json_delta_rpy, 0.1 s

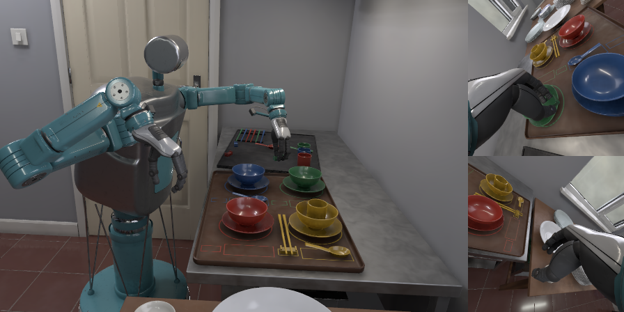R 331 -466 202, 0 -1 -100, 94 -34 0, 48, tips 15 15 124, 21 78 126, 4 78 125. L 568 57 108, 0 0 -100, -50 87 0, 14, tips 15 -32 124, 21 -60 126, 4 -61 125. Base. Camera 609 -1213 553, -15 93 -34, 98 17 3

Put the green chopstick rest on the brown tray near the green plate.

{"left": {"position": {"x": 2.8, "y": -23.0, "z": -1.5}, "rotation": {"roll": 0.3, "pitch": 0.2, "yaw": -2.2}, "grip": 0.00}}
